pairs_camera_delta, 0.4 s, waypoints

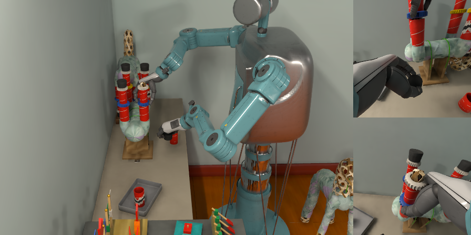R -148 -74 1717, -16 99 6, -94 -17 29, 47, tips 15 14 124, 21 76 125, 4 77 125. L -41 74 1770, -16 43 89, 96 -13 24, 36, tips 15 -20 124, 21 -70 126, 4 -70 125. Base. Camera 1133, 0 -87 -50

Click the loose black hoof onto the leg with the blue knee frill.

R: position x=+0 y=+2 z=+1 rotation rx=+0.0 ry=+0.0 rz=+0.1 grip=-15 thumb thumb_x=+1 thumb_y=+12 thumb_z=-1 index index_x=-1 index_y=-6 index_z=-1 middle middle_x=+0 middle_y=-5 middle_z=-1 | L: position x=+1 y=-16 z=-4 rotation rx=+0.1 ry=+0.1 rz=+0.0 grip=-15 thumb thumb_x=+1 thumb_y=-11 thumb_z=-2 index index_x=-1 index_y=+8 index_z=-1 middle middle_x=+0 middle_y=+4 middle_z=-1 | base forward=+0 left=+0 turn_left=+0.0
